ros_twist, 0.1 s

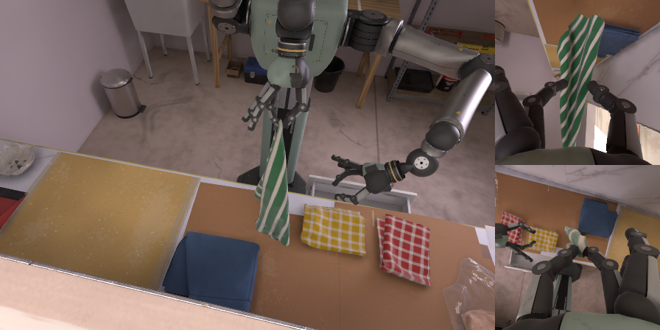R 594 36 1467, 40 4 -92, 31 -95 9, 0, tips 0 -7 145, 23 78 145, 0 7 149, -23 86 142. L 566 228 1196, 14 -78 -61, 98 18 -1, 30, tips 0 25 145, 23 -103 129, 0 -23 147, -23 -102 129. Base. Camera 1123 65 1979, -59 -13 -79, -22 98 1

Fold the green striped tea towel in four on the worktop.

right_twist: {linear: {x: -0.027, y: -0.019, z: 0.011}, angular: {x: 0.00, y: 0.00, z: 0.00}}
right_gripper: {position: 0.000}
right_thumb: {thumb_x: 0.000, thumb_y: 0.000, thumb_z: 0.000}
right_index: {index_x: 0.000, index_y: 0.000, index_z: 0.000}
right_middle: {middle_x: 0.000, middle_y: 0.000, middle_z: 0.000}
right_ring: {ring_x: 0.000, ring_y: 0.000, ring_z: 0.000}
left_twist: {linear: {x: -0.022, y: -0.015, z: 0.013}, angular: {x: 0.02, y: -0.03, z: 0.00}}
left_gripper: {position: 0.030}
left_thumb: {thumb_x: 0.000, thumb_y: 0.000, thumb_z: 0.000}
left_index: {index_x: 0.000, index_y: 0.000, index_z: 0.000}
left_middle: {middle_x: 0.000, middle_y: 0.000, middle_z: 0.000}
left_ring: {ring_x: 0.000, ring_y: 0.000, ring_z: 0.000}
cmd_vel: {linear: {x: -0.179, y: -0.152}, angular: {z: 0.00}}
